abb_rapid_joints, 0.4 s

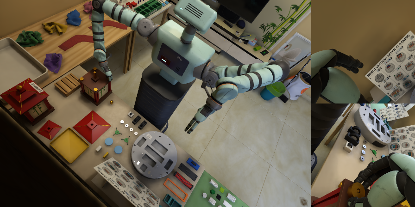R joints 50 92 -111 116 -17 15 51, 222 -346 192, 0 0 -100, 31 95 0, 18, tips 12 22 104, 20 53 105, 6 52 105. L joints 11 138 10 122 135 -60 57, 365 292 640, 1 0 -100, -100 -1 -1, 81, tips 13 10 103, 18 -89 104, 3 -90 105. Torso joints 440. Base. Camera 816 235 1320, -51 -15 -85, -59 77 22
T_ROB_R: MoveAbsJ [50.2,92.2,-111.3,115.8,-17.3,14.9,50.8], vmax, fine, tool0;
T_ROB_R: g_MoveTo 18.0;
T_ROB_R: Set_thumb [11.8,21.8,104.4];
T_ROB_R: Set_index [19.7,52.8,104.8];
T_ROB_R: Set_middle [5.6,51.9,104.7];
T_ROB_L: MoveAbsJ [11.4,137.9,9.9,121.7,134.5,-60.4,57.3], vmax, fine, tool0;
T_ROB_L: g_MoveTo 80.6;
T_ROB_L: Set_thumb [12.7,10.4,103.3];
T_ROB_L: Set_index [17.8,-89.0,104.3];
T_ROB_L: Set_middle [3.5,-89.5,105.2];
Set_torso [440.1];
Set_base [0.0,0.0,0.0];

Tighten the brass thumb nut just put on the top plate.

T_ROB_R: MoveAbsJ [5.1,93.7,-64.4,122.9,7.0,-6.3,52.1], vmax, fine, tool0;
T_ROB_R: g_MoveTo 2.7;
T_ROB_R: Set_thumb [13.8,36.8,100.4];
T_ROB_R: Set_index [18.7,47.1,103.1];
T_ROB_R: Set_middle [4.6,46.9,102.7];
T_ROB_L: MoveAbsJ [11.6,137.9,9.8,121.8,134.5,-60.5,57.3], vmax, fine, tool0;
Set_base [0.0,-0.1,0.0];
